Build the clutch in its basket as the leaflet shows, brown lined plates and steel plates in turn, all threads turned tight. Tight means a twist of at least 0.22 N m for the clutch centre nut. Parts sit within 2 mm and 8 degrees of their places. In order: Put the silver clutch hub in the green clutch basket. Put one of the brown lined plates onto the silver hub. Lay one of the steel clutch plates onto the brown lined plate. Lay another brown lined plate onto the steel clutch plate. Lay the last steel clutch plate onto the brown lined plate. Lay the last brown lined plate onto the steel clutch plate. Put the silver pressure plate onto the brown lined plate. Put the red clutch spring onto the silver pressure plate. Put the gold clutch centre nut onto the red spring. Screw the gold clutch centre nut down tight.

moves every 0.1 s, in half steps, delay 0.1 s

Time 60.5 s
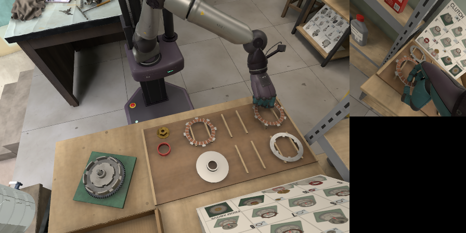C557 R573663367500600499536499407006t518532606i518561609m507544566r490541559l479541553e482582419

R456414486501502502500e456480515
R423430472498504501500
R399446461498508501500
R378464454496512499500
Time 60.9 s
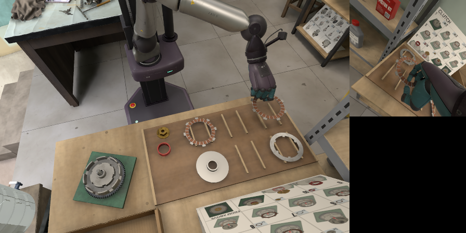C557 R565650364500600499534499406006t518532606i518561609m507544566r490541559l479541553e475578423

R370478453496514499500
R366490449494514500500
R365496450494516500500
R365498450494516500500
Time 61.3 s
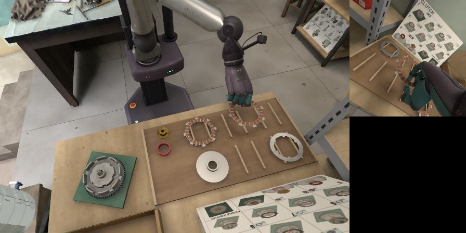C557 R544646355500600496527496404006t518532606i518561609m507544566r490541559l479541553e464573431

R365498450494516500500
R365498450494516500500
R366500449494516500500
R365500450492516500500
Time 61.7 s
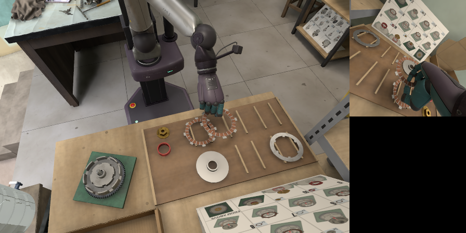C557 R521646346500600493518493402006t518532606i518561609m507544566r490541559l479541553e457570439

R365500450492514500500
R365498450492514500500
R366498449493516498500
R367500451493516498500
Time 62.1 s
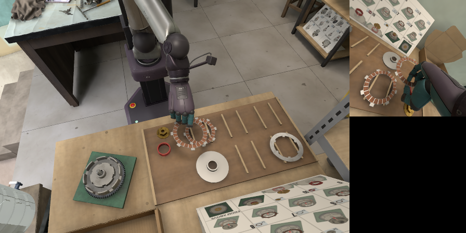C557 R499646337499599488509488401006t518532606i518561609m507544566r490541559l479541553e454569444

R367500451493516498500e480500495
R365500452492516500500
R366498449492516500500
R366500449494516500500
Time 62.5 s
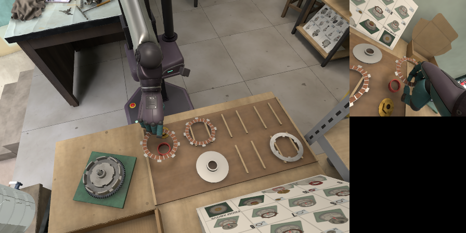C557 R476647328499599485499485401006t518532606i518561609m507544566r490541559l479541553e451569443

R366500449494516500500
R365500450494516500500
R367500451492514500500
R374500453494512500500
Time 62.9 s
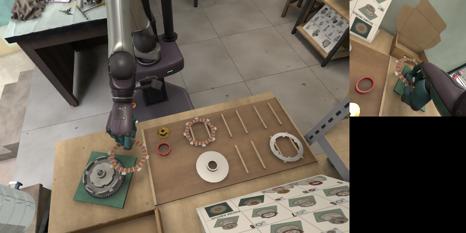C557 R454647319498598481490481402006t518532606i518561609m507544566r490541559l479541553e447570439

R386504458
R411520467
R438538479498502501500
R466550489
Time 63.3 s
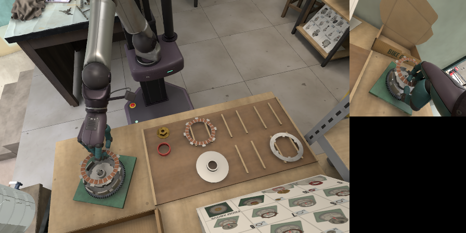C557 R435649312497598480486480403006t518532606i518561609m507544566r490541559l479541553e441572433

R484548496
R496534501
hold
hold
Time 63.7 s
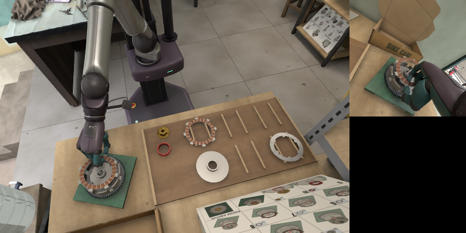C557 R432656310497598479486479403006t518532606i518561609m507544566r490541559l479541553e439574429

hold
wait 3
R501498504i500495497m500501500
hold
Rt500501500
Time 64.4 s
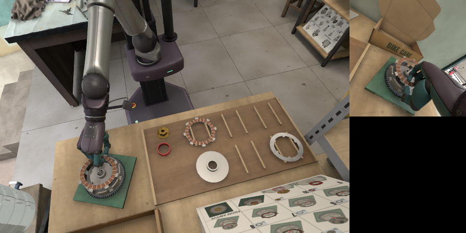C557 R432657311497598479486479403006t518532606i518561609m507544566r490541559l479541553e439574428

hold
hold
R501500502499498498500
R502500499499496498500
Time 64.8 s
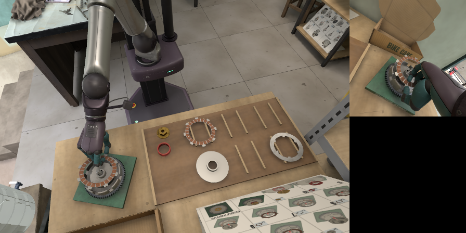C557 R432657311497598479486479403006t518531607i518560608m507544566r490541559l479541553e439574429

R500504500
R500506500
R501510502
R501510502
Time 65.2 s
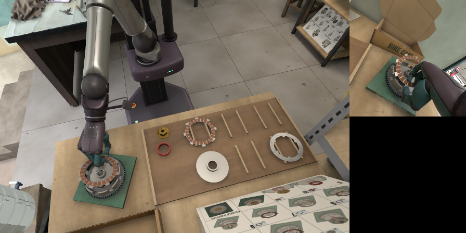C557 R433657311498598479487479403006t518531607i518560608m507544566r490541559l479541553e438575428

R501510502
R501510502
R499512502
R499512502
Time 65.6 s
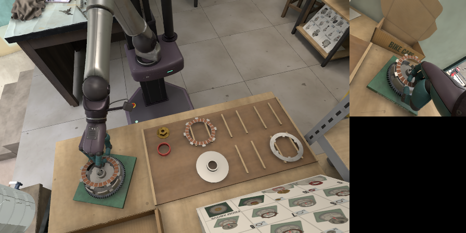C557 R433659311498598479487479403006t518531607i518560608m507544566r490541559l479541553e438575427

R499508502
hold
R501500502
Rt500502498i501497499
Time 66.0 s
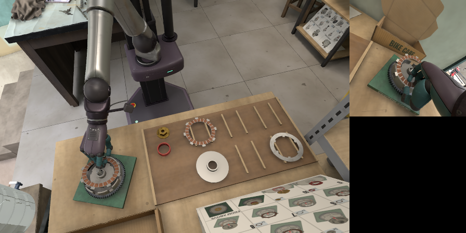C557 R433661311498598479487479403006t518531607i518560608m507544566r490541559l479541553e438575427

hold
hold
R501498502498500501500t500501499i500498499
R501498502496500501500t499500500i499500500
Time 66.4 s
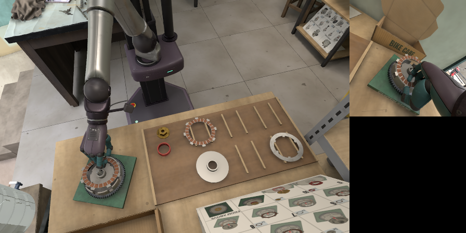C557 R433661311498598479487479403006t518531607i519560608m507544566r490541559l479541553e438575427

R501498502490500501500t500497500i500502500
R499498502488500501500t500495500i500504500
R499496502490500501500
Rt500498500i499504500m500500502r500500502l500500502
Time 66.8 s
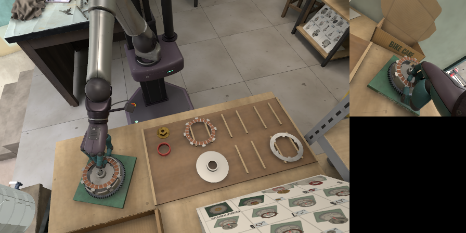C557 R433661310497597475487475404009t518529607i518562608m507544566r490541559l479541553e439575427

R501498502m500499505r500499504l500499504
Rt499501500m500500505r500499504
Rm500499505r500499504l501498503
Rl501499502
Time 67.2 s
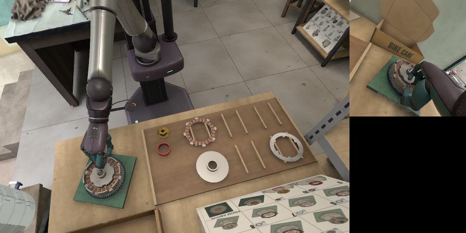C557 R433661310497596473488473405013t518527607i517566608m507544571r490540563l478540557e440574427

Rm500500502r500500502l500500502
R499486502504500501500
R498466501514500498500r500500501
R504444501522500498500m500500501e468502513
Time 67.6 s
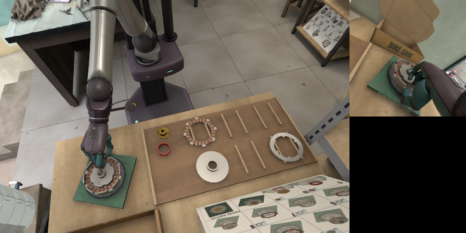C557 R433661311497596473488473404012t517527607i517566608m507544573r490540565l479539559e440574428

R514434504526500497500
R540438509524500497500t500498500i500503500
R570452513516498497500
R603468516i500502500
